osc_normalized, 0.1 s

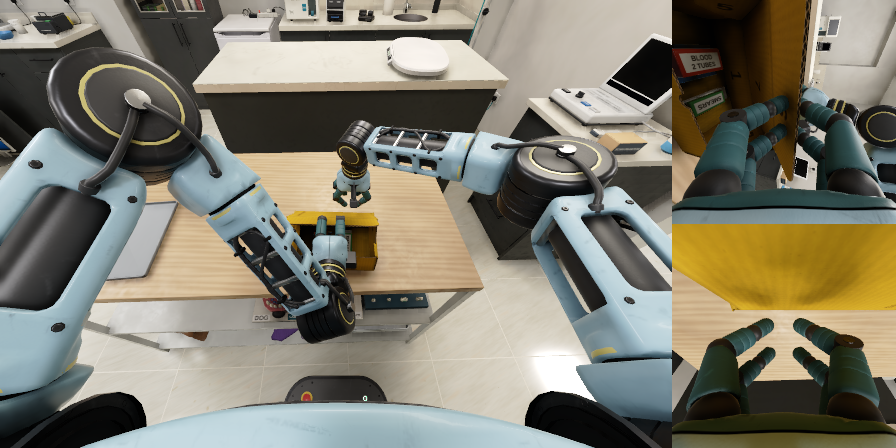R 597 -45 144, 26 0 -97, 2 100 0, 19, tips 19 -18 131, 19 17 131, -19 18 131, -19 -18 131. L 442 8 216, 96 -2 -28, 28 0 96, 0, tips 18 10 131, 19 -2 128, -19 -3 129, -19 11 130. Base. Head 0 52. Camera 130 -1 624, 61 0 -79, 0 -100 0

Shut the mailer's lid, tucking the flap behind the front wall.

[0.036, 0.061, -0.030, 0.000, 0.008, 0.000, 0.65, 0.000, 0.000, 0.000, 0.000, 0.000, 0.000, 0.000, 0.000, 0.000, 0.000, 0.000, 0.000, 0.000, 0.000, 0.000, 0.000, 0.000, 0.000, 1.00, 0.000, 0.000, 0.000, 0.000, 0.000, 0.000, 0.000, 0.000, 0.000, 0.000, 0.000, 0.000, 0.000, 0.000, 0.000, 0.000, 0.000]
